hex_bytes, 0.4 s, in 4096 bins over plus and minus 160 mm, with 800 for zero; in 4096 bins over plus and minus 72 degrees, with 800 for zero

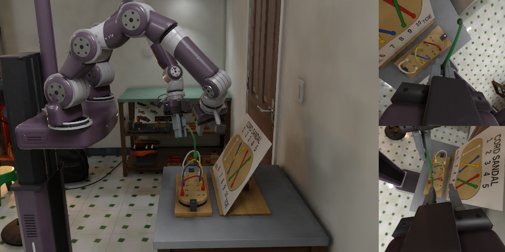R 49 311 1061, -10 75 65, 91 -20 37, 34. L -35 368 1182, 12 93 -34, -74 -14 -66, 12. Base. Camera 1433, 0 27 96, 100 1 0

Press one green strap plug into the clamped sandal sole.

7188189E5807690734A357F68317F77DA75B7BDFEC800800800
